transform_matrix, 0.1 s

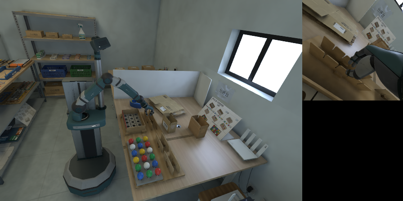R 23 635 862, 0 0 -100, -3 100 0, 18, tips 15 30 124, 24 63 125, 6 63 125. Base. Camera 1188 230 1761, -81 29 -51, 28 96 10
matrix: -1.000 -0.028 -0.004 0.023 -0.028 1.000 0.000 0.635 0.004 0.000 -1.000 0.862; gripper: 0.018; thumb: 0.015 0.030 0.124; index: 0.024 0.063 0.125; middle: 0.006 0.063 0.125
base: 0.000 0.000 0.000

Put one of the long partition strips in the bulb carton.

matrix: -0.999 -0.037 -0.004 0.020 -0.037 0.999 0.000 0.633 0.004 0.000 -1.000 0.859; middle: 0.006 0.064 0.125
base: 0.000 0.000 0.001
